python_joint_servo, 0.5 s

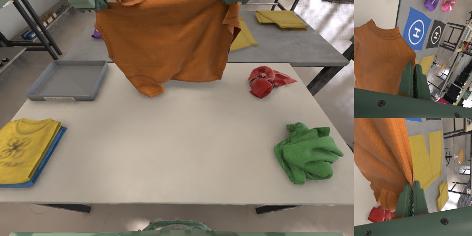R joints 112 29 -81 90 88 -96 -1, 666 -134 378, 75 1 -66, 66 0 75, 4. L joints 99 37 -66 92 82 -99 -10, 676 210 359, 76 0 -65, 65 1 76, 3. Torso joints 291. Base. Head 0 54. Camera 158 0 516, 59 0 -81, 0 -100 0
right.servo_j([1.948, 0.509, -1.411, 1.564, 1.530, -1.679, -0.009])
right.gripper.move(0.004)
left.servo_j([1.728, 0.649, -1.156, 1.606, 1.436, -1.722, -0.176])
left.gripper.move(0.003)
torso.move(0.291)
base.move(0.000, 0.000, 0.000)
head.move(-0.001, 0.943)

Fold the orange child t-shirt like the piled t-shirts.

right.servo_j([1.930, 0.569, -1.450, 1.725, 1.638, -1.757, 0.125])
right.gripper.move(0.001)
left.servo_j([1.698, 0.721, -1.191, 1.754, 1.555, -1.814, -0.051])
left.gripper.move(0.000)
